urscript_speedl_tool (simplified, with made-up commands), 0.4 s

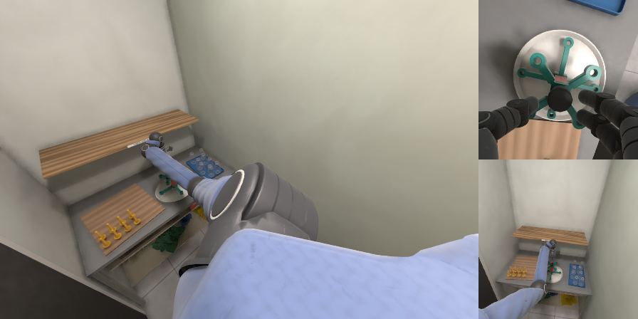R -509 770 851, 0 100 1, 83 1 -55, 53, tips 0 -39 176, 15 37 178, -15 37 178. Base. Head -77 38. Camera 1760, 0 62 78, 100 0 0

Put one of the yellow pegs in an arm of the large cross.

speedl(in_tool([-0.052, -0.021, -0.046, 0.12, 0.16, -0.97]), a=5)
rq_move(164)
set_thumb([0.000, 0.000, 0.000])
set_index([0.000, 0.000, 0.000])
set_middle([0.000, 0.000, 0.000])
set_base([0.000, 0.000, 0.000])
set_head([0.00, 0.00])
